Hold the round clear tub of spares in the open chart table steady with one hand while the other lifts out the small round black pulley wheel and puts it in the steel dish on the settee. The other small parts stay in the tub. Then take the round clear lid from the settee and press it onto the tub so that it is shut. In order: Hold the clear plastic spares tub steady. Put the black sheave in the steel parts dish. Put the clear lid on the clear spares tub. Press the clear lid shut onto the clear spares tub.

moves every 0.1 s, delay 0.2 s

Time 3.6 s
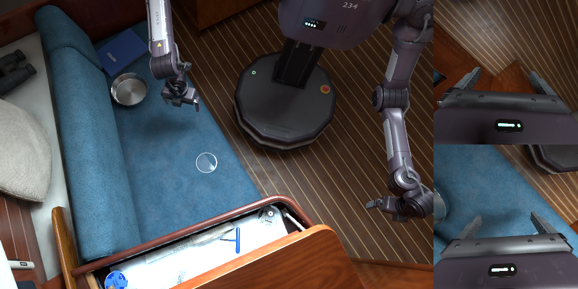C572 R464787379500600500596500474110e454691447 L643788279500600500596500474110e640743366

hold
hold
L500501500
hold
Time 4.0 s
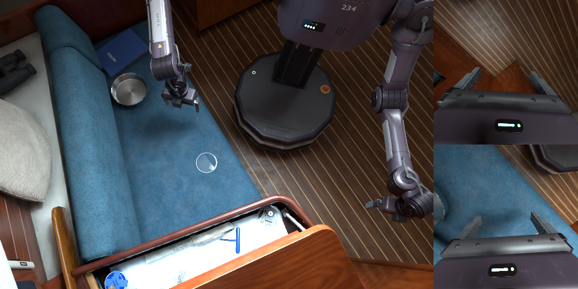C572 R464788379500600500596500474110e454693447 L643789279500600500596500474110e640745366

L500499500499501500460
L496495501496506497460
L491491501493511495460
L489489501491514494500
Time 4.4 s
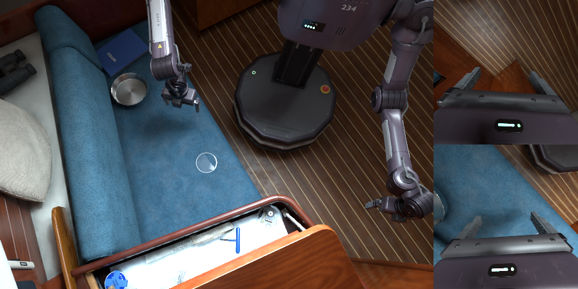C572 R464788379500600500596500474110e454693447 L643789278500600500596500473110e640745366

L489488500491514493460
L488488500491514493460
L488488499491515494460
L488488500491515494467
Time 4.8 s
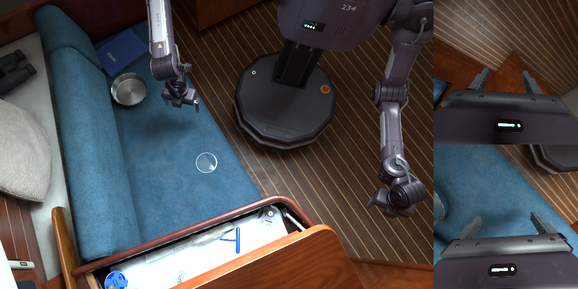C572 R464788379500600500596500474110e454693447 L637783279509598484587484454066e642748372

L488488500490514493500
L488488500490514493500
L488488500491514494500
L487488499491514494500
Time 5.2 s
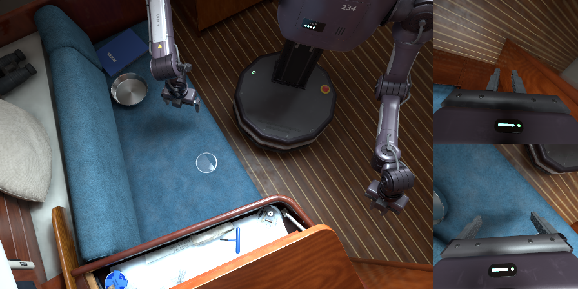C572 R464788379500600500596500474110e454693447 L632778278514593467573468439025e646750378

L487487499491515493500
L487487500490515493500
L487487500490514494500
L487487500491514494500
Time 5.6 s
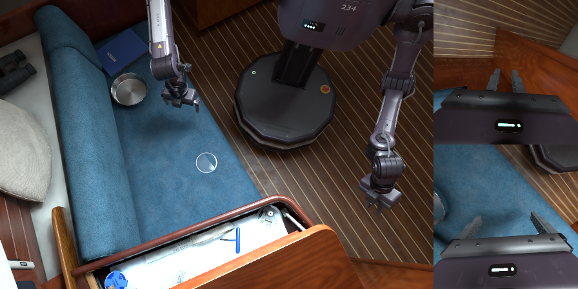C572 R464788379500600500596500474110e454693447 L626772278514586451553452430025e651750383

L486487500491515493500
L486487500491514493500
L486487501490514494500
L486486500490515494500e508499507
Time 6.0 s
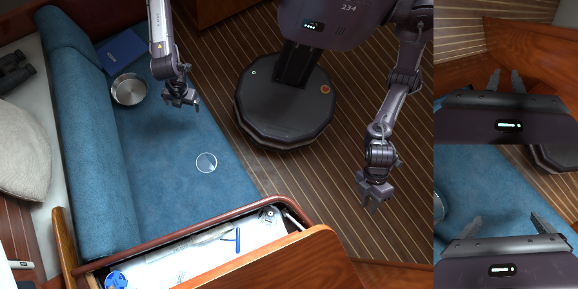C572 R464788379500600500596500474110e454693447 L619767278510577437532437429025e658749386

R502498499499499500460 L486486501491515493500e507499505
R506494490498496499460 L485486501491514493500e510497503
R510488480496492498460e501512493 L485487501492514493500e510496503
R515483471494487497500e500508488 L485488501493515493500e508497503
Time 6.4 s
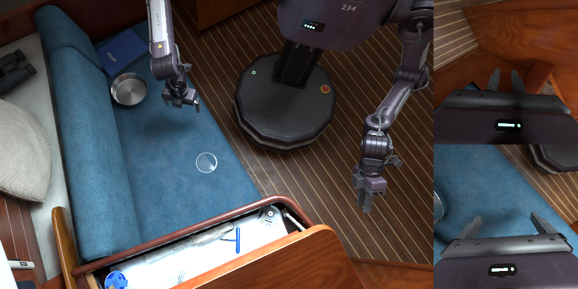C572 R465787378501600499597499475110e454693447 L612761278502566425509425434025e663748388

R518480466492485496500e499506484 L484487502493516493500e507497502
R519479464492485496460e499506482 L483488502493516492500e504498502
R519479464492484496460e499505479 L482488503494516492500e501499501
R519479463492484495460e499504478 L482488503495516492500e499501500
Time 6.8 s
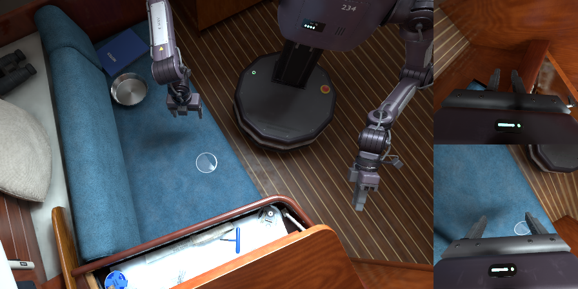C572 R471780364506599490600493495079e453697442 L605755279491558419486419444025e668746389

R520479464492485495460e500504477 L482489503496516492500
R519478464492485496460e501503475 L481489504497516492500
R519478464492484496460e501500474 L480490504497516492500
R520478464492484496460e501497473 L480490504498516492500
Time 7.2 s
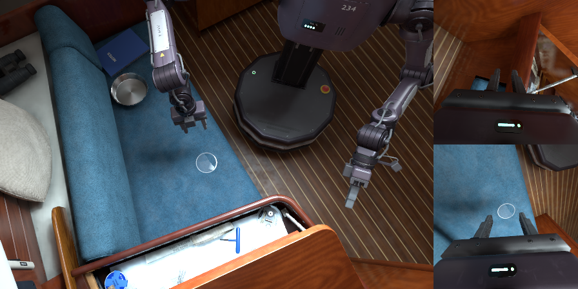C572 R479771348517597482597487520051e453698433 L596750280478554419463418456025e668746389

R520478464492485496470e502496472 L481491504500516492500
R520478464492485496500e503494471 L480491505500516491500
R519479465492485496500e504491470 L480492506501516490500
R519478465492484496500e505488470 L480493506502516490500
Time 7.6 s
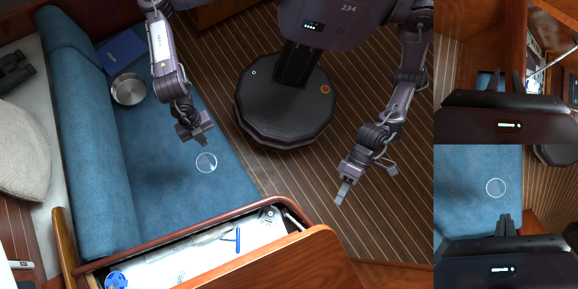C572 R487762331528593476588485544000e453697422 L587746281465556424443424470025e662748386

R519478465492484496500e507488469 L480493506503516491500
R520478465492485496500e510493468 L480494506503516490500
R519479467492485496500e512495468 L481494506503515490500
R517482473494487496500e512494471 L483494505503512491500e486483460
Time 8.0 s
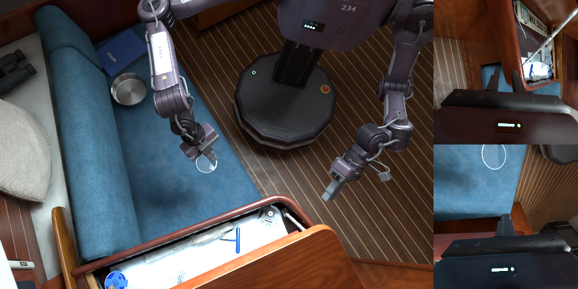C572 R496752315540588473574487566000e455692408 L578743284457563435427434484025e648750378

R514485478495490497500e511491476 L485495505503510492500e530467449
R512486480495491498500e511490479 L491498505503509493500e547457449
R514484477494490497500e514488474 L491499505504510492500e538450452
R518481471493487496500e521483467 L486497506505513490500e524442453
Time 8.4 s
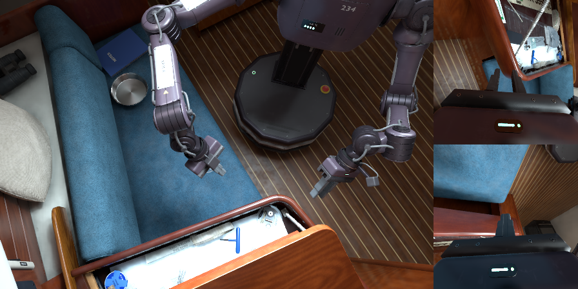C572 R502745303549583474559490580000e460689396 L570741285456571445417445495025e644742360

R519480466493485496500e529481461 L484496506505514489500e511439458
R521481465493485496500e538478457 L484496507505514489500e500442465
R521486467494488497500e544479459 L483495507505514489500e490446471
R520491469495493498500 L483494507505515489500e484450477
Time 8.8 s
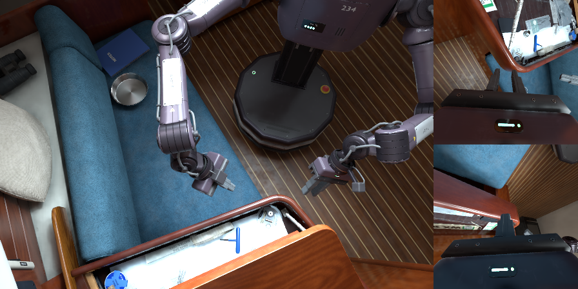C572 R509737289559577477541495591000e469682383 L564740288458581458410458509025e655718340

R520499472497496499500 L482494506504515489500e478454482
R520506474 L482494503504514489500e470456485
R518506477 L481497498504514489500e464461489
R514505482 L479500493504514489500e457463493
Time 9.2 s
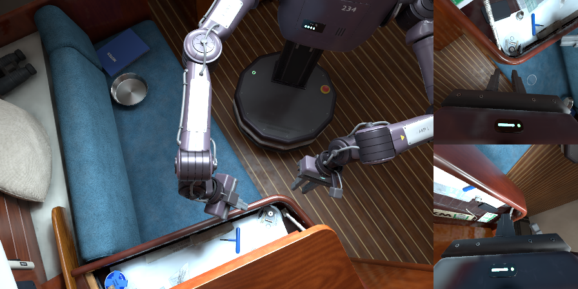C572 R518735275564574480530500595000e488675366 L556738290466590473408473527025e649695330

R509503490e518507494 L477503488504513490500e451466498
Re508506497 L477506481503511491500e446472503
R500499502 L480507479502508493500e446479508
L486506482502506495500e450487511
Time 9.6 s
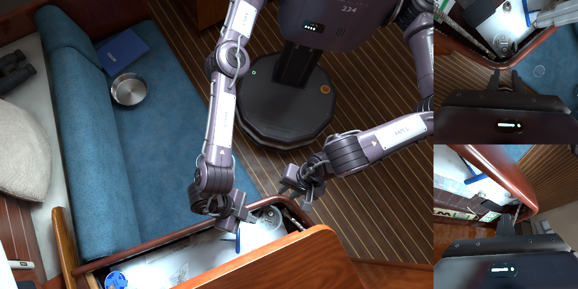C572 R523737267564574480530500595000e504677360 L546739285477596485411486544025e631678327

L492502488501504497500e466494510
L498500496e485499505
Le495501502
L502500501
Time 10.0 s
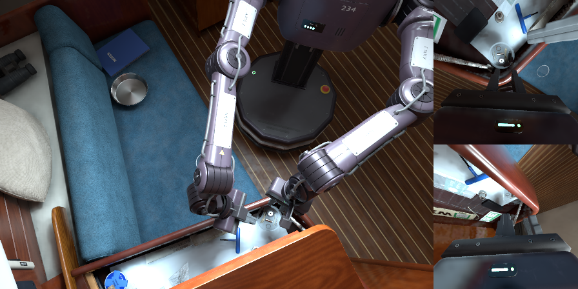C572 R523738267564574480531500595000e505677359 L540741278483598489415491551025e612671331

hold
hold
hold
hold
L502499503
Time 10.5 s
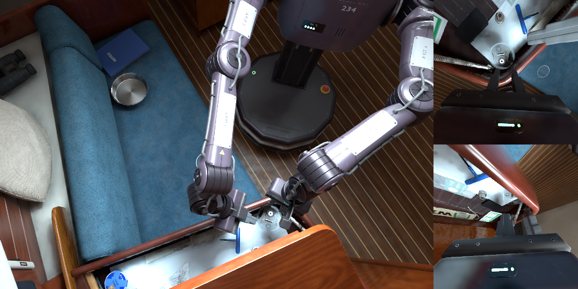C572 R523737267564574479531500595000e505677359 L540741278483598489414491551025e611671331

L502499504
L502499503
hold
hold
L500506494497500500500
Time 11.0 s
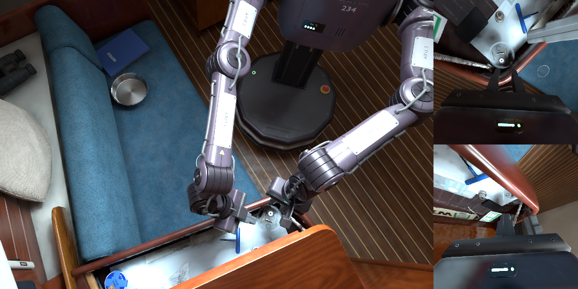C572 R523738267564574479531500595000e505677359 L541741279483598489414491551025e612671331

L498513486495500500500e492503503
L497518485493499500500e490504503
L495519486492499500500
L494521488492499501500
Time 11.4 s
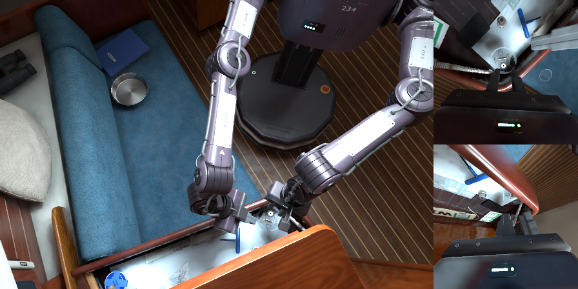C572 R523738267564574479531500595000e505677359 L540745274483597484414493551025e611672331

L495521490492499501500
L497519494494499500500
L498514497496500500500
L499511498498500500500
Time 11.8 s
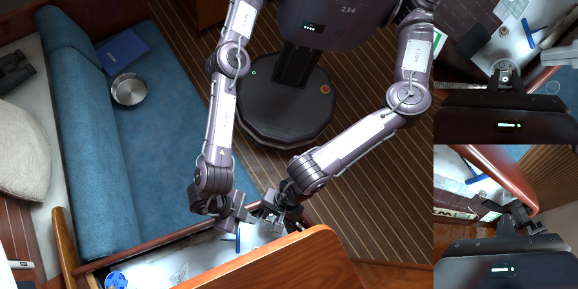C572 R523737267564574479531500595000e505677359 L537755269482594472414499550025e609676331

L500509499
L500506499
L500502498
L500499499
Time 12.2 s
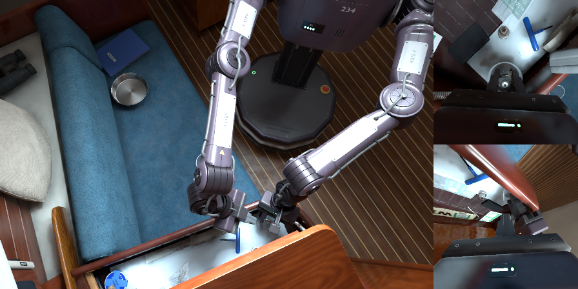C572 R523738267564574479531500595000e505678359 L536760268483594470413500550025e607679332

L500499499
L500499498
L501499498
L502499499
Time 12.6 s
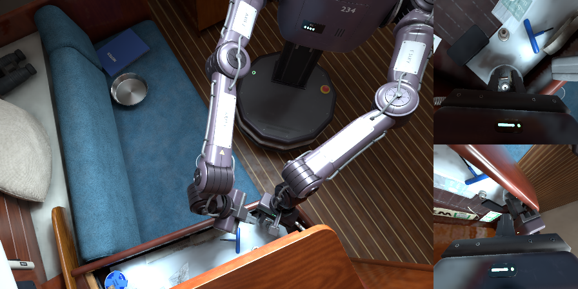C572 R523738267564574479531500595000e505678359 L535760266483594470413500550025e605680333

R502501503
R505508503501500501500 L501498503
R509516503501501502500 L502497505
R511521502501501503500 L504496507502501501500
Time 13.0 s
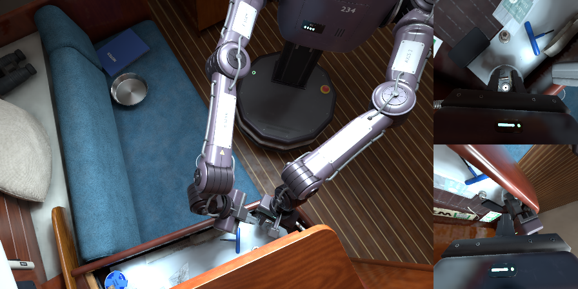C572 R523738267564574480531500595000e505678359 L535760265483594470413500550025e604680333

R512522502502501503500 L506496509504502501500
R511522502502501503500 L508495511505504501500
R510520502502501503500e506509499 L509494513506505502500
R507515503 L509493512507505502500
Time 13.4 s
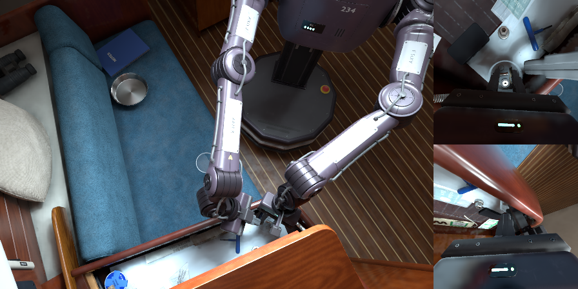C572 R528748267560577481532498595000e508682358 L536759268481595474415497552025e607679332

R503508503 L508494511507505502500
R502505503 L505496508
R502504503
R501503503
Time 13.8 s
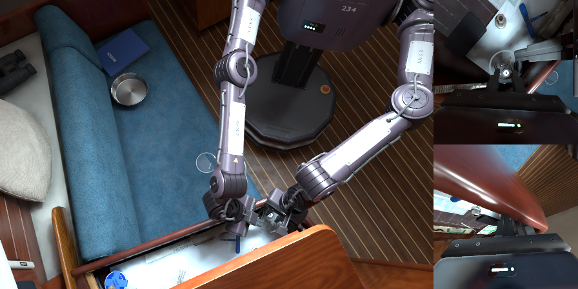C572 R530754267559579482533497594000e510684358 L540756272477596485419490557025e612677330

R501502503
R502503503
R502503503
hold
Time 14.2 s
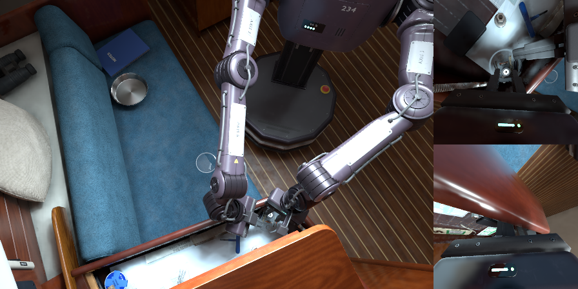C572 R530756266559579482533497594000e510686358 L540756272477596485419489558025e613677330

hold
L501501501
L500504501500499499500
L498508501
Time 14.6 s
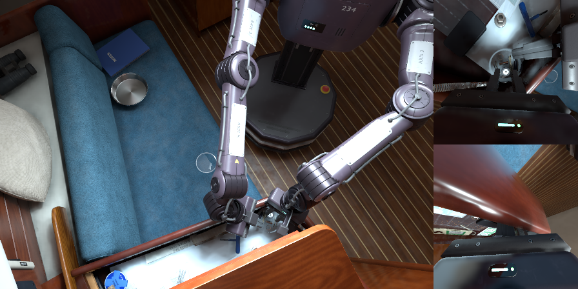C572 R530757266559579482533497595000e511686358 L540756272477596485419490558025e613677330

L498509502500499499500
L499508502500499499500
L499506501500499499500
L500505500
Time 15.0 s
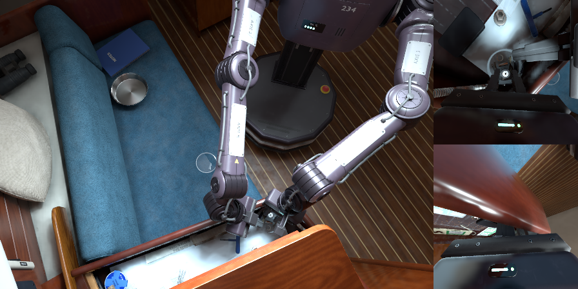C572 R530757266559579482533497594000e511686358 L539760272479597485418491556025e610679331

L500504501
L501503501
L501502501
hold
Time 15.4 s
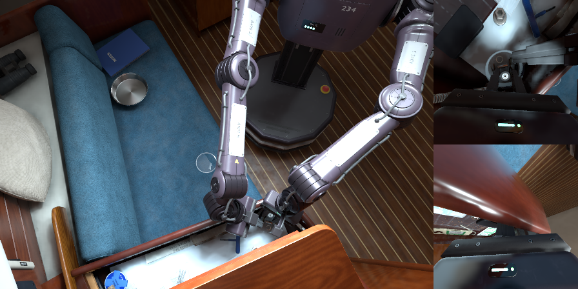C572 R530757266559579482533497595000e511686358 L538762272479597485418491556025e607680332

hold
L502501502500500500496
hold
hold
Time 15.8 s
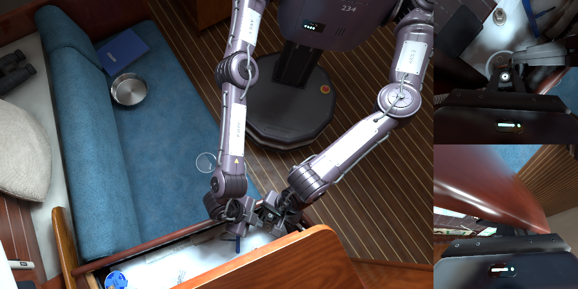C572 R530757266559579482533497594000e511686358 L538762272479597484418491556025e607681332

hold
L502500502501500500496
hold
hold
